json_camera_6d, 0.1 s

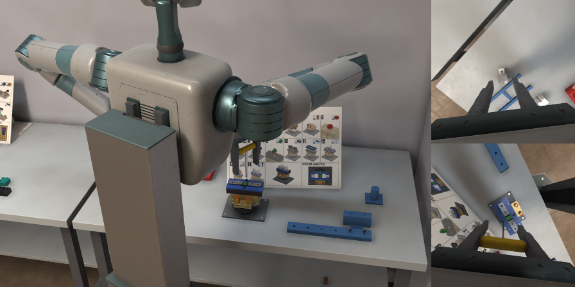R 103 75 1786, 4 85 52, -79 35 -51, 79. L -328 130 1941, 5 85 52, 74 -38 56, 52. Base. Camera 2019, -4 -85 -52
{"right": {"position": [0.103, 0.075, 1.786], "rotation": [0.614, 0.389, -0.687, -0.788, 0.349, -0.507], "gripper": 0.079}, "left": {"position": [-0.328, 0.130, 1.941], "rotation": [-0.669, -0.357, 0.651, 0.741, -0.377, 0.555], "gripper": 0.052}, "base": [0.000, 0.000, 0.000]}

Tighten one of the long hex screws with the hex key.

{"right": {"position": [0.104, 0.074, 1.786], "rotation": [0.863, 0.230, -0.450, -0.503, 0.468, -0.727], "gripper": 0.069}, "left": {"position": [-0.328, 0.129, 1.941], "rotation": [-0.670, -0.357, 0.652, 0.741, -0.377, 0.555], "gripper": 0.052}, "base": [0.000, 0.000, 0.000]}
